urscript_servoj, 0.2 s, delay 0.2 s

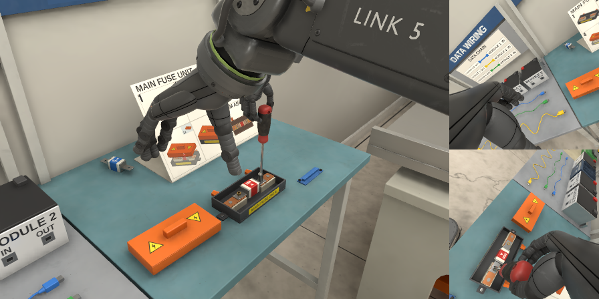R joints 110 32 -126 95 111 -50 -12, 512 -120 242, -17 -33 -93, 40 84 -37, 27, tips 13 21 104, 17 60 105, 3 60 105, -11 54 102, -23 56 92. L joints 38 111 -23 128 94 -61 33, 399 377 425, 0 0 -100, -100 0 0, 81, tips 13 10 103, 18 -89 104, 3 -90 105, -11 -90 102, -24 -88 86. Torso joints 882. Base. Camera 201 678 648, 40 -76 -51, -89 -46 -1
servoj([1.9199, 0.5506, -2.1959, 1.6575, 1.9302, -0.8662, -0.2147]) # right
rq_move(171) # right
set_thumb([0.013, 0.021, 0.104]) # right
set_index([0.017, 0.060, 0.105]) # right
set_middle([0.003, 0.060, 0.105]) # right
set_ring([-0.011, 0.054, 0.102]) # right
set_little([-0.023, 0.056, 0.092]) # right
servoj([0.6661, 1.9329, -0.3978, 2.2365, 1.6485, -1.0599, 0.5685]) # left
rq_move(0) # left
set_thumb([0.013, 0.010, 0.103]) # left
set_index([0.018, -0.089, 0.104]) # left
set_middle([0.003, -0.090, 0.105]) # left
set_ring([-0.011, -0.090, 0.102]) # left
set_little([-0.024, -0.088, 0.086]) # left
set_torso([0.882])
set_base([0.000, 0.000, 0.0000])

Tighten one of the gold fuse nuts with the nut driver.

servoj([1.9304, 0.5566, -2.1906, 1.7506, 1.5807, -0.9678, 1.0540]) # right
rq_move(218) # right
set_thumb([0.014, 0.036, 0.100]) # right
set_index([0.017, 0.049, 0.103]) # right
set_middle([0.004, 0.053, 0.104]) # right
set_ring([-0.011, 0.053, 0.102]) # right
set_little([-0.023, 0.055, 0.092]) # right
servoj([0.6688, 1.9348, -0.4058, 2.2393, 1.6452, -1.0544, 0.5696]) # left
set_torso([0.884])
set_base([0.000, 0.000, -0.0001])
